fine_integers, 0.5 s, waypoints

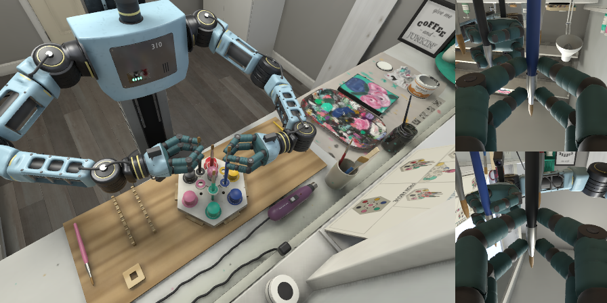R 468 -24 223, 19 98 0, -98 19 0, 7, tips 19 -11 131, 19 12 131, -19 12 131, -19 -11 131. L 542 29 235, -22 -98 0, 98 -22 0, 7, tips 19 12 131, 19 -11 131, -19 -11 131, -19 12 131. Base. Camera 789 -194 720, -44 38 -81, 57 82 7
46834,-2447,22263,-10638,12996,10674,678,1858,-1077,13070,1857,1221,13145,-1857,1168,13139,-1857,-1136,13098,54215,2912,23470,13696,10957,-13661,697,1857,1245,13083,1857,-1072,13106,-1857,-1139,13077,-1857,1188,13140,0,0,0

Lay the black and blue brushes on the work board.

47465,-7267,27450,-9806,16068,9817,0,1858,-514,12887,1857,372,12778,-1857,335,12797,-1857,-403,12773,53733,8694,26841,12441,15307,-12442,0,1857,777,12834,1857,-280,12712,-1857,-442,12755,-1857,345,12690,-13,-35,-5
